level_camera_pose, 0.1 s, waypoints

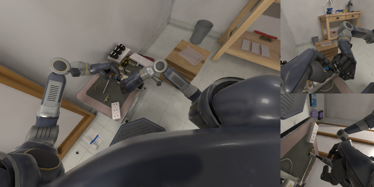R -99 477 288, -73 57 37, -45 0 -89, 13, tips 18 27 106, 18 67 108, 7 44 74, -10 41 65, -22 40 57. L -128 426 298, 57 80 -20, -63 26 -73, 6, tips 16 -36 124, 24 -56 125, 6 -58 125, -10 -42 56, -22 -42 51. Camera 1082, 0 90 44, 100 0 0
R475619322427557537455500411013t500500500i500500500m500500500r500500500l500500500 L468606324557580480437526427006t500500500i500500500m500500500r500500500l500500500

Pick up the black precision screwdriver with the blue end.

R475619322427557537455500411014r500499501l501500501 L468606324556580480437526427000t500489496i499505498m499506497r501500501l501501501
